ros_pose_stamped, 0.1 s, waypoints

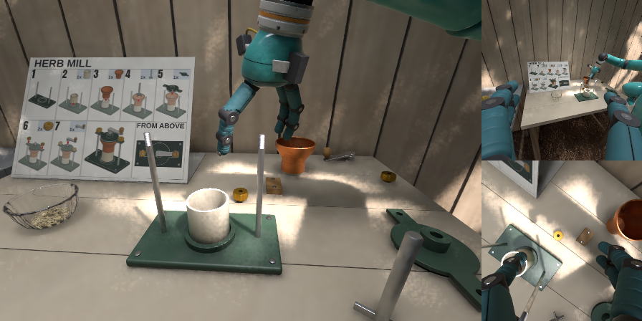R 475 -210 137, 31 1 -95, 18 -98 4, 109, tips 0 -63 146, 12 63 146, -12 62 147. L 247 440 376, 68 -72 -10, -73 -69 0, 126, tips 0 75 145, 12 -74 147, -12 -74 147. Base. Head -26 23. Camera 191 -41 234, 83 -41 -39, -44 -90 0
right_pose: {position: {x: 0.4747, y: -0.2099, z: 0.1371}, orientation: {x: 0.984, y: 0.090, z: 0.155, w: 0.008}}
right_gripper: {position: 0.1089}
right_thumb: {thumb_x: 0.0000, thumb_y: -0.0635, thumb_z: 0.1458}
right_index: {index_x: 0.0115, index_y: 0.0629, index_z: 0.1464}
right_middle: {middle_x: -0.0115, middle_y: 0.0622, middle_z: 0.1469}
left_pose: {position: {x: 0.2472, y: 0.4396, z: 0.3759}, orientation: {x: 0.682, y: -0.296, z: 0.615, w: 0.264}}
left_gripper: {position: 0.1261}
left_thumb: {thumb_x: 0.0000, thumb_y: 0.0751, thumb_z: 0.1454}
left_index: {index_x: 0.0115, index_y: -0.0741, index_z: 0.1465}
left_middle: {middle_x: -0.0115, middle_y: -0.0741, middle_z: 0.1465}
base: {forward: 0.0000, left: 0.0000, turn_left: 0.000}
head: {pan: -0.457, tilt: 0.398}

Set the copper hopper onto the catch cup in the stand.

right_pose: {position: {x: 0.4990, y: -0.2643, z: 0.1453}, orientation: {x: 0.982, y: 0.016, z: 0.189, w: 0.020}}
right_gripper: {position: 0.1092}
right_thumb: {thumb_x: 0.0000, thumb_y: -0.0633, thumb_z: 0.1455}
right_index: {index_x: 0.0115, index_y: 0.0635, index_z: 0.1469}
right_middle: {middle_x: -0.0115, middle_y: 0.0626, middle_z: 0.1468}
left_pose: {position: {x: 0.2479, y: 0.4392, z: 0.3759}, orientation: {x: 0.684, y: -0.296, z: 0.614, w: 0.261}}
base: {forward: -0.0002, left: 0.0001, turn_left: 0.000}
head: {pan: -0.455, tilt: 0.398}
